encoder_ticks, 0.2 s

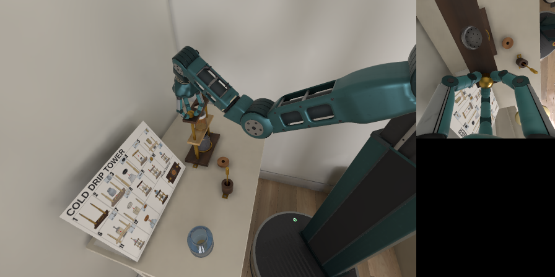R joints 49 48 77 -22 -89 -153, 415 -462 1017, -2 -2 -100, -11 99 -1, 21, tips 0 -18 152, 17 10 152, -17 10 152. Torso joints 698. Base. Camera 495 161 1474, -16 -70 -70, -96 28 -7
2611,2589,2921,1793,1031,307,21,0,-18,152,17,10,152,-17,10,152,698,0,0,2048

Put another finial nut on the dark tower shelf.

2611,2587,2916,1792,1037,309,6,-1,-10,148,1,8,146,-1,2,145,698,0,0,2048
